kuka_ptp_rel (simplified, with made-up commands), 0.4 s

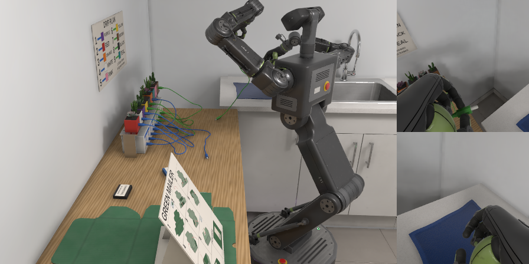R joints 70 86 -52 127 79 -66 68, 433 -299 195, 11 41 -90, 96 -27 0, 9, tips 17 30 106, 18 64 108, 7 44 74, -10 40 66, -21 39 60. L joints 136 29 -84 108 94 -93 116, 407 29 401, 19 -38 -90, -90 -44 0, 2, tips 19 -33 107, 19 -57 107, 6 -45 62, -10 -43 56, -22 -42 50. Torso joints 433. Base. Camera -826 1542 764, 64 -64 -41, -71 -71 -1

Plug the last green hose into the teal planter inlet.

R: GRIP(10.0)
L: GRIP(0.4)
